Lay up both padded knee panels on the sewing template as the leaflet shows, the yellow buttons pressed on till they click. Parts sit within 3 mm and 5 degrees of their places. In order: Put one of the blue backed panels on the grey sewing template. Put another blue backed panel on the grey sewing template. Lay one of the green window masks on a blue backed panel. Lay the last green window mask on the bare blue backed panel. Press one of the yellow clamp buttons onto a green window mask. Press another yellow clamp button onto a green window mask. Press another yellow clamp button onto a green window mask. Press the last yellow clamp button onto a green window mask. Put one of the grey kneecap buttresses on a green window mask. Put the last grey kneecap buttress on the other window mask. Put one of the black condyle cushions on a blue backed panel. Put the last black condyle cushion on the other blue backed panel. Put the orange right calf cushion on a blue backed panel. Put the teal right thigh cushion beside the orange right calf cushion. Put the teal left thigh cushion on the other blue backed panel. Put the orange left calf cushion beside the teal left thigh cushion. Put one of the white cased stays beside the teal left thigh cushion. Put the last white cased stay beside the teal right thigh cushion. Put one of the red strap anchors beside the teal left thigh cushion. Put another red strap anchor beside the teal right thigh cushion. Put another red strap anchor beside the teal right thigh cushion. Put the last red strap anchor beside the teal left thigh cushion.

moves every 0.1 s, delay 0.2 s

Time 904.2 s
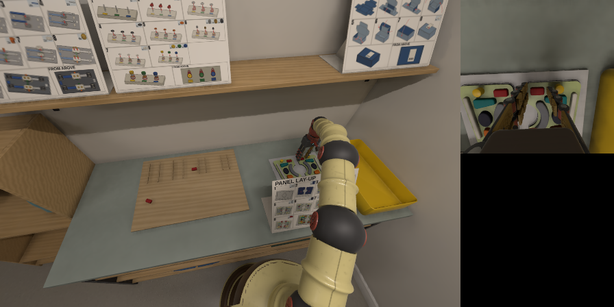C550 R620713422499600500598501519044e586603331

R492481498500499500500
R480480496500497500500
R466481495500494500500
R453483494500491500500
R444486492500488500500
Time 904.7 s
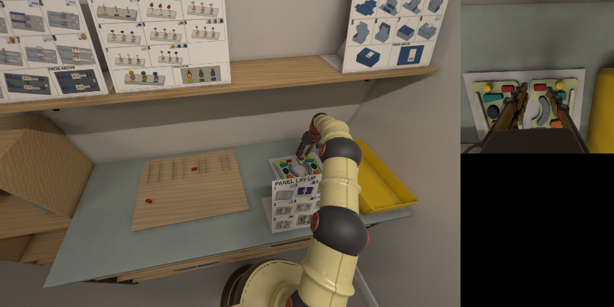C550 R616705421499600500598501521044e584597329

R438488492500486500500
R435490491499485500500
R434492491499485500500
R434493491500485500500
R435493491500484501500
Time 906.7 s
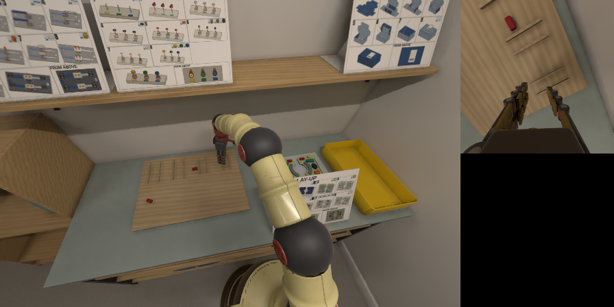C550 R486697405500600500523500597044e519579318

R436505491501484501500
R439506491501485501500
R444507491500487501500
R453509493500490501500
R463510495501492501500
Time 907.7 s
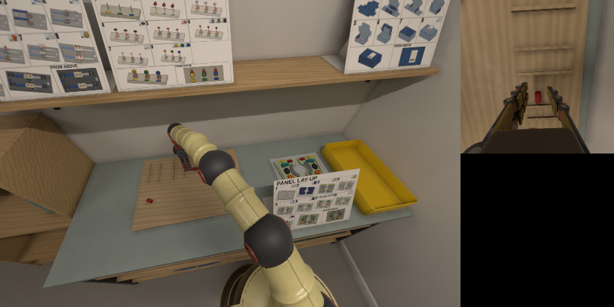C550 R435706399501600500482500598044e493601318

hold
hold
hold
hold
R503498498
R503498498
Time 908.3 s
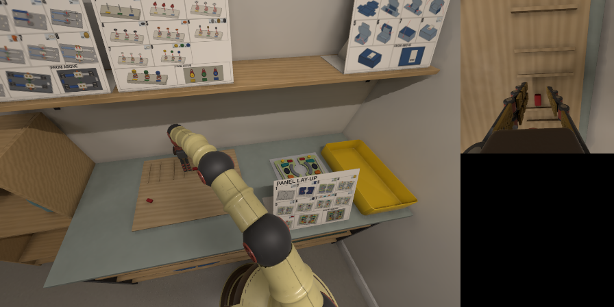C550 R434707399500600499482500598044e492602318

hold
hold
R501498499501500500485
hold
R501498498500500500500
hold
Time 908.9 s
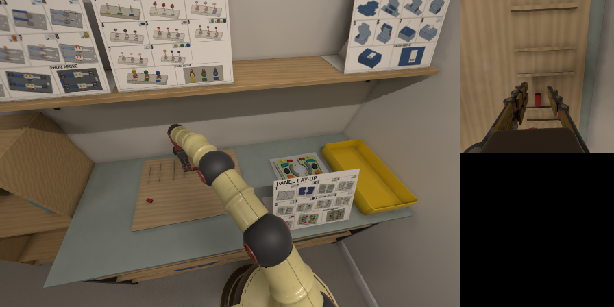C550 R435707399500600500482500598044e492601318

hold
hold
hold
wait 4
R508501500
R514504501500501501500
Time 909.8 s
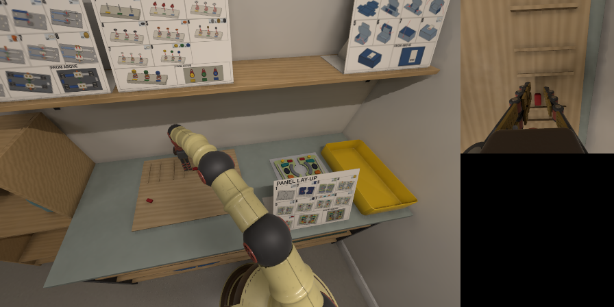C550 R435708399500600500482500598029e492601318

R515506501
R511505500
R505506499
R502507498
R501506498
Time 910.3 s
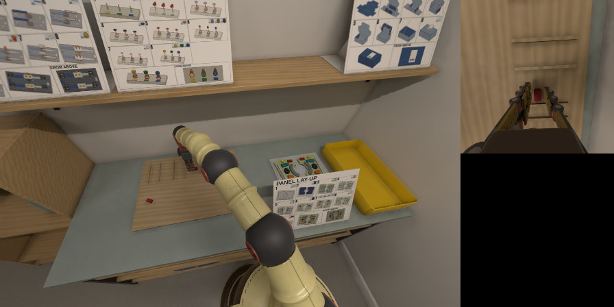C550 R440711400499600500482500598029e495601319

R501504498
R501501499500501500500
R501500499
hold
hold
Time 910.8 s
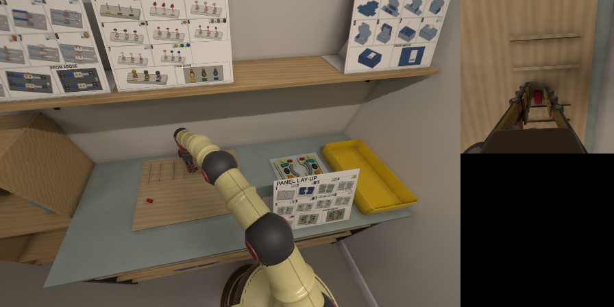C550 R440714400499600499483501599029e495603320

hold
hold
hold
R501498498501500500483
hold
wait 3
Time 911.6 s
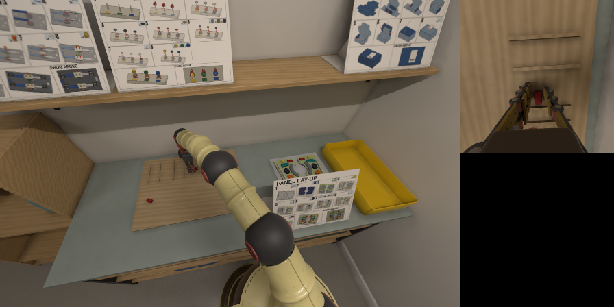C550 R440714400499600500483500599029e494602319

hold
hold
hold
hold
R501497499500500500490
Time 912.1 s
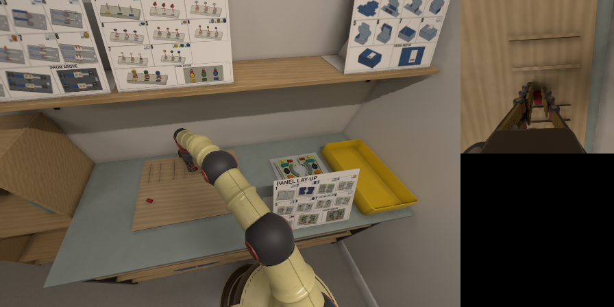C550 R440714400500600500483500599018e494603319

R501496499
R501493498
R502489498
R503484498
R510481498
R520480497500501500500
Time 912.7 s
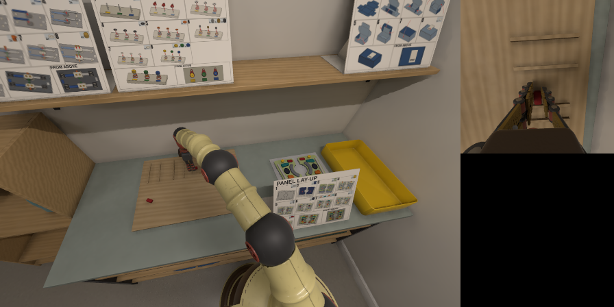C550 R440712400500600500483500599018e495601319

R533480496
R545481495
R555484495
R561486494499499500500
R564488493
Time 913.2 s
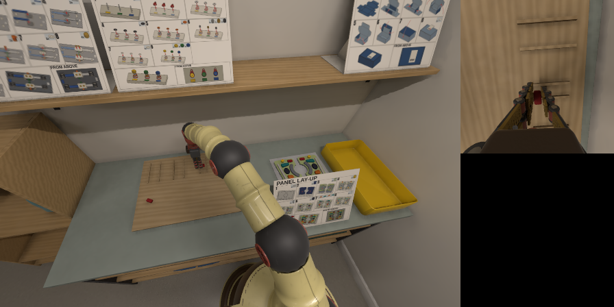C550 R455703398499600501484499599018e503589317

R565489493499498499500
R565491493
R564492493500498499500
R565493493
R565494494500499499500
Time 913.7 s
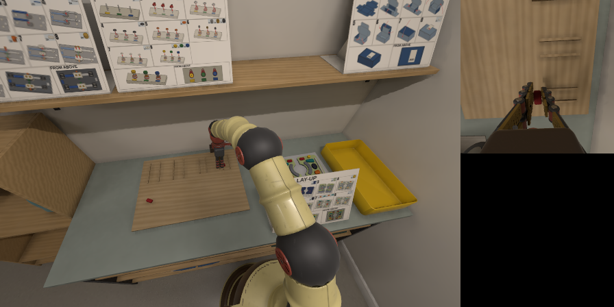C550 R488699396499600500482500598018e519574314

R566495494500499499500
R565496493
R565496493500499499500
R565497493
R566498494
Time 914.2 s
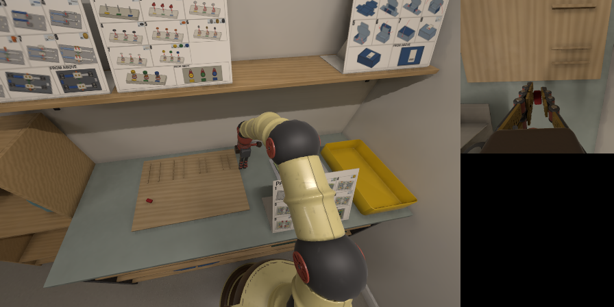C550 R524697393499600500480499598018e539565310

R566498494500499499500
R565498494
R565499493
R565501493
R565501493
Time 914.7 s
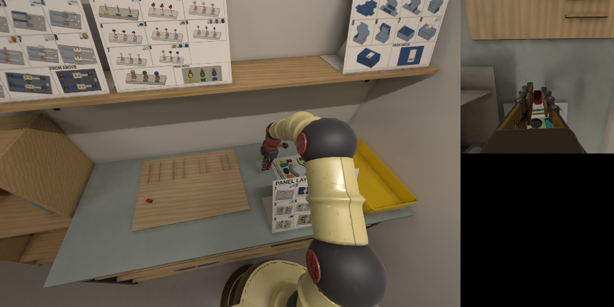C550 R558697391499600501479499598018e555563308

R565502493
R565503493
R565505493
R565505494
R561506494
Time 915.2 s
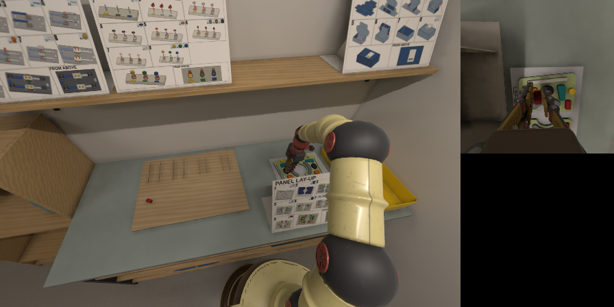C550 R588699388499600500479499598017e567564308

R556508494
R548509495500501499500
R538510496
R525511497500501499500
R514510498500501499500
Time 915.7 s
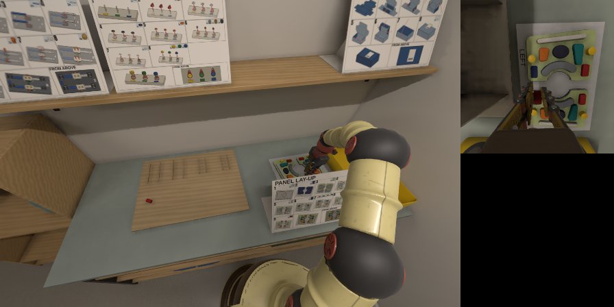C550 R617704386499600500479500598018e582570309

R505507499500501499500
R501502499
hold
hold
hold
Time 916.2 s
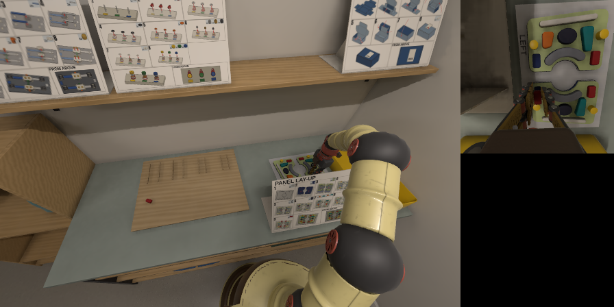C550 R623708385500600500480500598018e587575310

hold
R499498500
R498498500
R497498500
hold
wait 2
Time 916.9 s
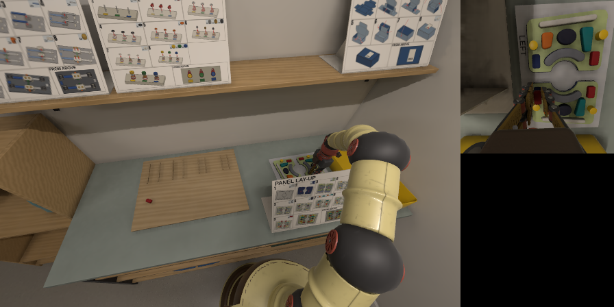C550 R622708385500600500480500598018e587574311

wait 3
R500503499501502500500
R500507499501503500500
R500510499
R500509499
R499507499
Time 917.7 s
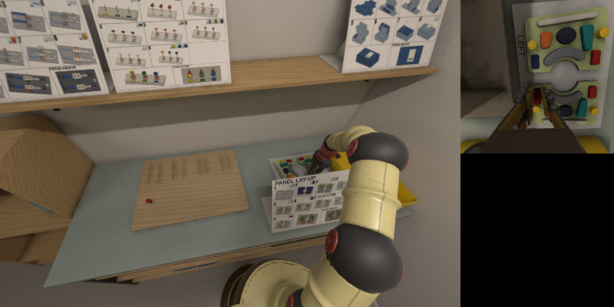C550 R622711386499600501483499599017e587576311

R499505499
hold
R500501499
hold
hold
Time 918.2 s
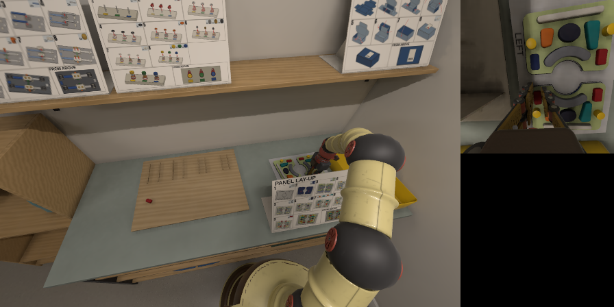C550 R622714386499600501483499599018e588578312

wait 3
R499499499500500500510
R499499499500500500504
hold
hold
R499496499
R500493499
R500488499
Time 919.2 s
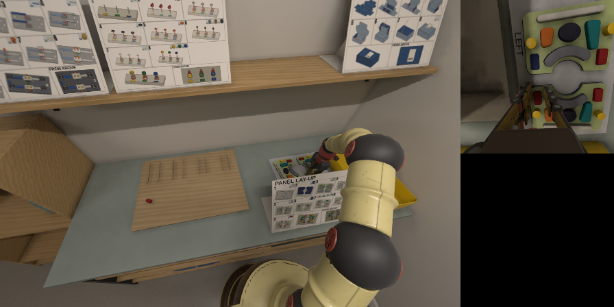C550 R622714386499600501483499599027e588578312

R499484499
R491481498
R479480496500498500500
R464482494
R452483492
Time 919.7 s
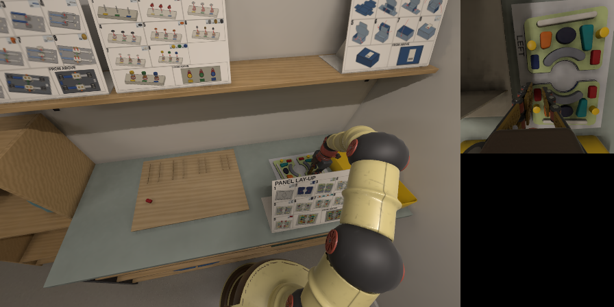C550 R621709385499600501483499599022e586574310

R442486491500501500500
R436488489500502500500
R433490488499503500500
R432491489499503501500
R432493489499503501500
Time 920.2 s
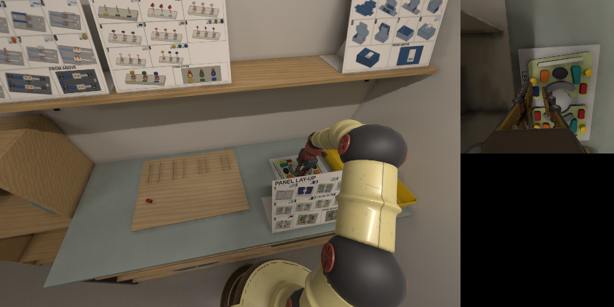C550 R596702381500600501483499598022e572564305

R432494488500503501500
R432494488500503501500
R432494488500503501500
R433495488499503501500
R433496489499503501500
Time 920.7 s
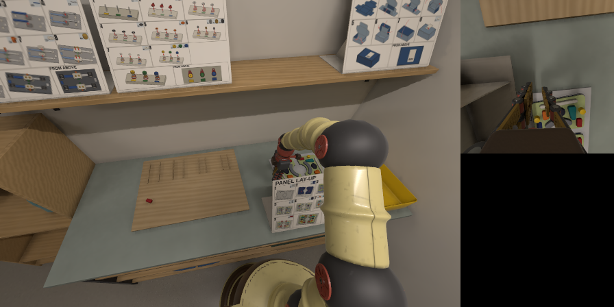C550 R561698376501600501488499599022e555557299

R433497488500503502500
R432497488500503502500
R432497488500504501500
R432497489500504501500
R433498489500503501500
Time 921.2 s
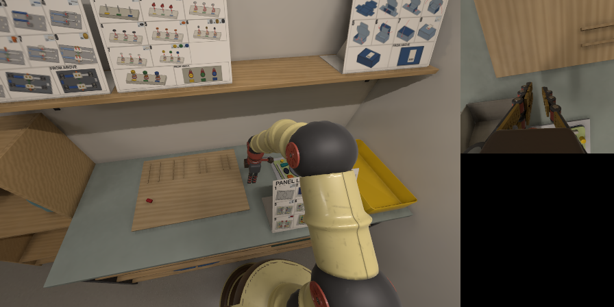C550 R526697370501600501494499600022e540555296

R433499489500503502500
R432499489500504502500
R432499489500504501500
R432499489499504501500
R432500488499505501500
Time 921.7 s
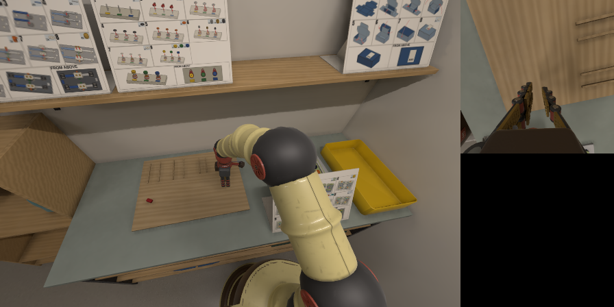C550 R491697364501600501500499600022e524557294

R432501489500505502500
R432501489501505502500
R432501489500506501500
R432502488500507501500
R432503489500507501500
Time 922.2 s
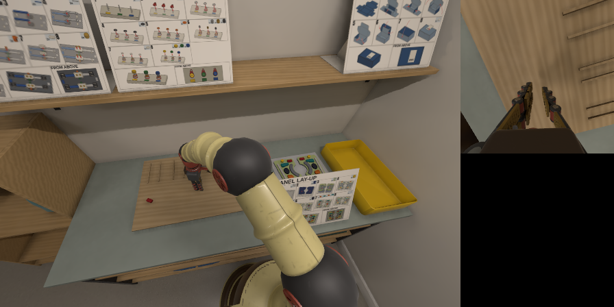C550 R452697358501600500510500600022e502565293

R433504489500507501500
R433504489500507502500
R433505489500507502500
R436506489501506501500
R441508490501506501500
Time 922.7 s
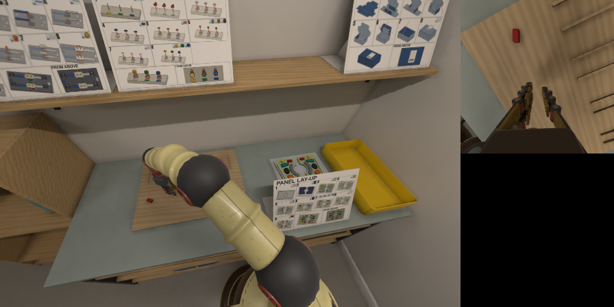C550 R418700352501600500522500598022e484579292

R451509491
R461510493500503502500
R473509495
R484509497500500501500
R492506498
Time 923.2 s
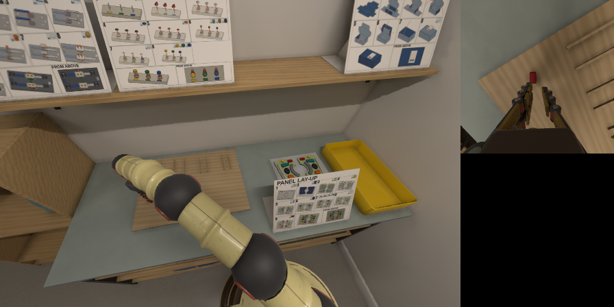C550 R393704348501600500529500596022e472593292

hold
hold
hold
hold
R501499499
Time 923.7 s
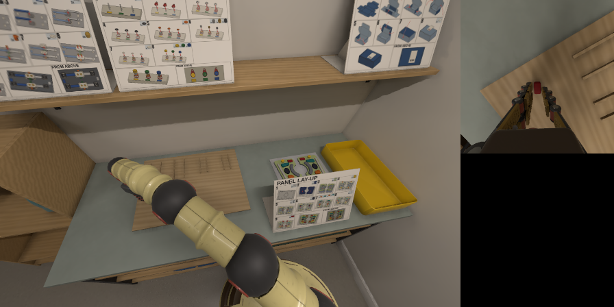C550 R388707347500600500529500596022e469599292

hold
R503498498
R503498498
hold
hold
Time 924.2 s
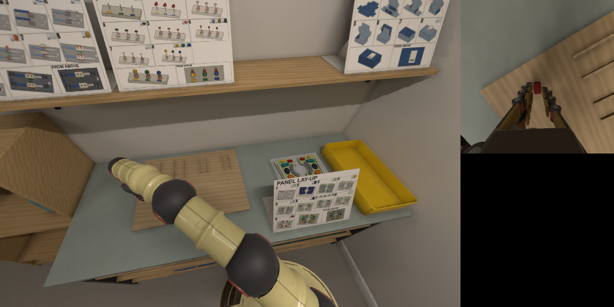C550 R388708347500600500529500596022e469598292

hold
hold
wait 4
R501497498
hold
hold
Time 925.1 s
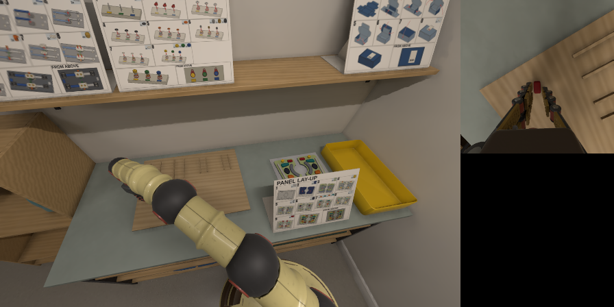C550 R388708347500600500529500596022e469598292

hold
R502498499
hold
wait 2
R508501496500501500507
R514505494
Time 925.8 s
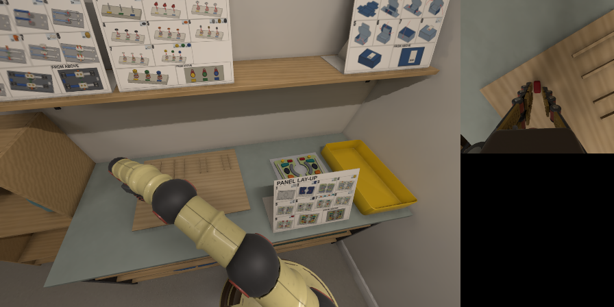C550 R389707347500600500529500596022e469598292

R514506495500501501500
R509505497
R505507498
R502508498
R501506499
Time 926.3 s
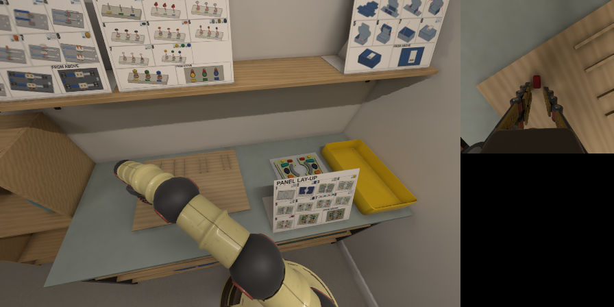C550 R393711346499600500530501595029e471595292

R501503499
R501501499
R501500498
hold
hold
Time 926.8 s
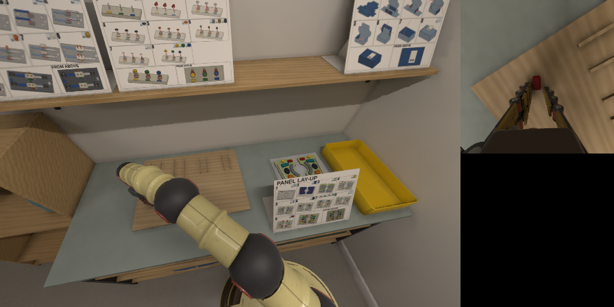C550 R393714346499600500530501595029e471597292

hold
hold
hold
R501498499500500500483
hold
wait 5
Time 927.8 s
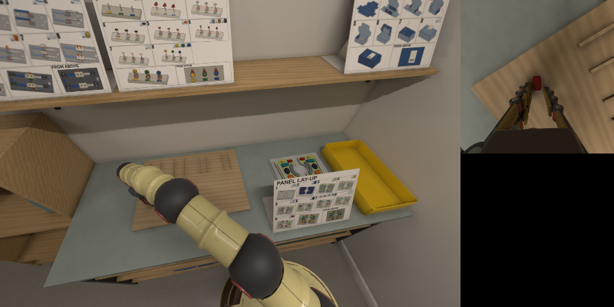C550 R393714346500600499530501595027e471597292

hold
hold
hold
R501496499500500500490
R501493499
R502488499
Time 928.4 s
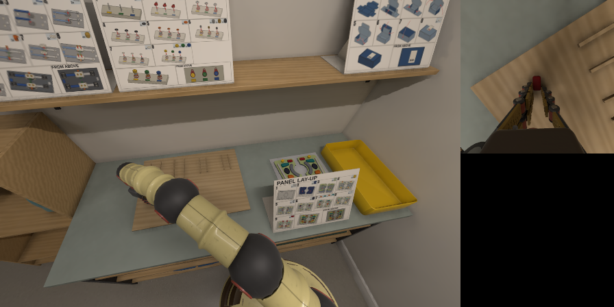C550 R393714346500600499530501595018e471597292

R504484499
R512481500
R523481502500501500500
R536482505
R548483507500499500500
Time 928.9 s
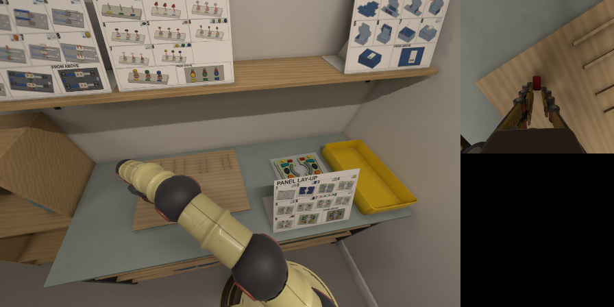C550 R396708346499600500530501595018e473593291

R557484508500496499500
R563486509500495499500
R566488510500494499500
R567490510500494499500
R567491510500493499500
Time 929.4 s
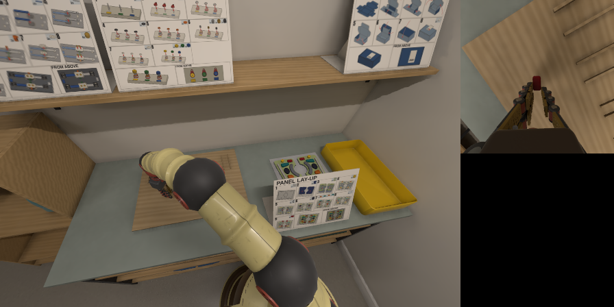C550 R423701351499600500526500597018e487576292

R567492510500493499500
R568493509500494498500
R568494510500494498500
R568495510500494499500
R568495510500495499500
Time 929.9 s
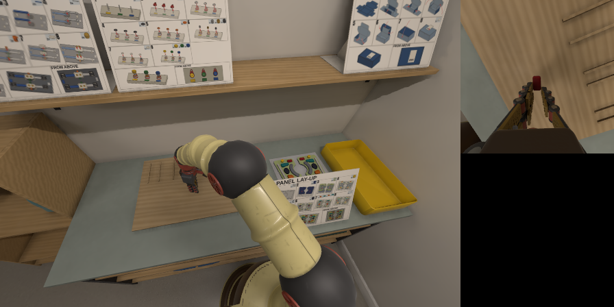C550 R457698356499600500515500599018e506563292

R568496510500495499500
R568496510500495499500
R568496510500495499500
R568497510500496498500
R568498511500496498500
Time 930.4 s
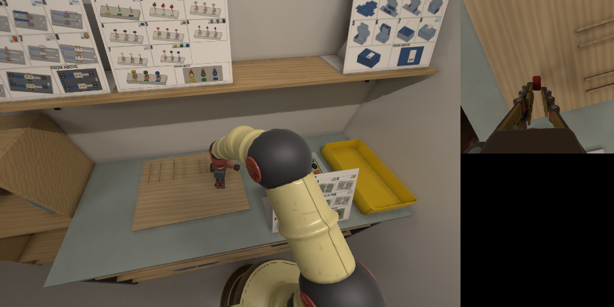C550 R492697362498600500505500600018e523557293

R568499511500496499500
R568499511500496499500
R568499510500496499500
R568499510501496499500
R568500511501496499500
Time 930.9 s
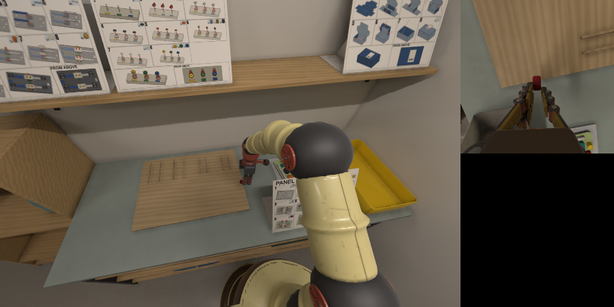C550 R526697368499600499498501600018e539555295

R568501511500496498500
R568502511500496498500
R568502511500496499500
R568503511500496499500
R569504511501495499500
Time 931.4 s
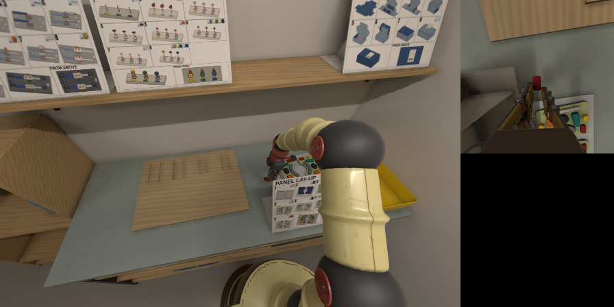C550 R561698374499600499491501600018e554556299

R569506510501495499500
R565507510501496499500
R559508510500496498500
R551509508
R541510506
